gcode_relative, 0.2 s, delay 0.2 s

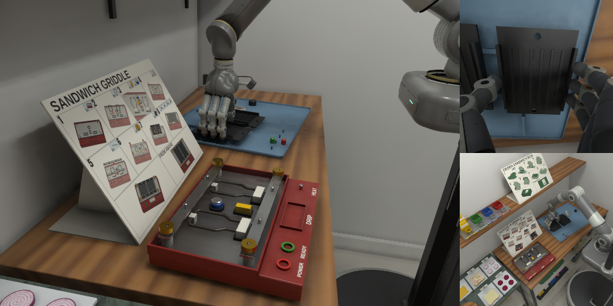R 662 -54 908, 0 0 -100, 15 99 0, 109, tips 0 -69 176, 30 64 178, 0 64 178, -30 64 178. Base. Camera 403 980 1301, 20 -89 -42, -97 -23 3

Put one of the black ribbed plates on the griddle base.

G91 G1 X-17.2 Y16.0 Z29.5 A0.0 B0.0 C0.0 S94.5
